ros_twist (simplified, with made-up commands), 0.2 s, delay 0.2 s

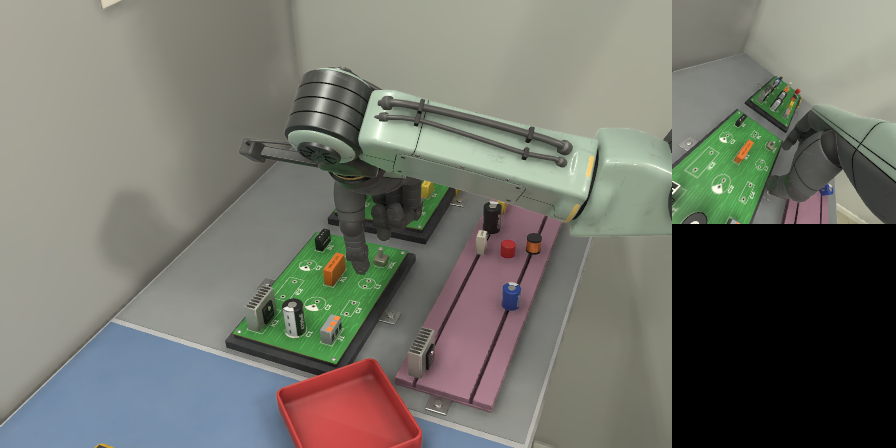R 552 12 91, 0 0 -100, 6 -100 0, 31, tips 20 22 149, 20 91 150, 8 52 89, -14 49 80. Base. Camera 217 639 603, 43 -71 -56, -87 -48 -7

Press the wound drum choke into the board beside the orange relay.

twist: {linear: {x: -0.185, y: -0.203, z: -0.001}, angular: {x: 0.00, y: 0.00, z: 0.00}}
gripper: {position: 0.031}
thumb: {thumb_x: 0.000, thumb_y: 0.000, thumb_z: 0.000}
index: {index_x: 0.000, index_y: 0.000, index_z: 0.000}
middle: {middle_x: 0.000, middle_y: 0.000, middle_z: 0.000}
ring: {ring_x: 0.000, ring_y: 0.000, ring_z: 0.000}
cmd_vel: {linear: {x: 0.000, y: 0.000}, angular: {z: 0.00}}
